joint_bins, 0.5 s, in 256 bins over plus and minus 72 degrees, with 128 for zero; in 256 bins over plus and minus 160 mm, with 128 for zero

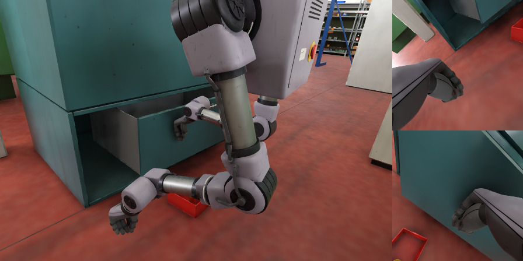R joints -4 -4 98 -8 -58 6, 448 -255 324, -2 0 -100, 100 -10 -2, 0, tips 15 42 123, 21 52 126, 5 50 125, -11 51 122, -29 52 110. L joints -24 -6 97 1 -42 -13, 289 221 216, -9 1 -100, -99 14 9, 0, tips 15 -43 124, 21 -53 125, 5 -50 125, -11 -51 122, -29 -52 109. Torso joints 48. Base. Camera -203 603 858, 50 -76 -41, -82 -57 5

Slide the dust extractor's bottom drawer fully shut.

153 132 97 127 136 135 1 128 128 128 128 128 128 128 128 128 128 128 128 128 128 128 127 128 129 128 128 128 0 128 128 128 128 128 128 128 128 128 128 128 128 128 128 128 128 128 128 128
